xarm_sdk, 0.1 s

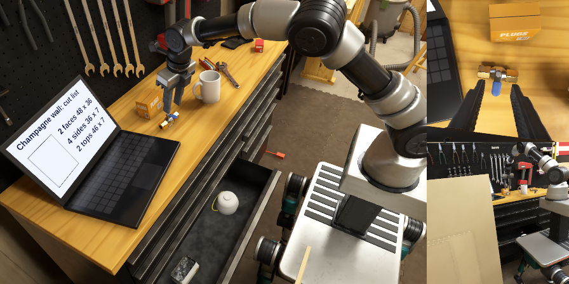R 78 -672 1074, -3 -25 -97, -99 13 0, 42. Camera 710 -172 1699, -62 -34 -71, -47 88 0
arm.set_servo_cartesian([77.6, -672.2, 1074.4, -179.9, -14.7, -97.4])
arm.set_gripper_position(279)

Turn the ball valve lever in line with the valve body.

arm.set_servo_cartesian([77.8, -670.9, 1069.3, -179.9, -14.8, -97.1])
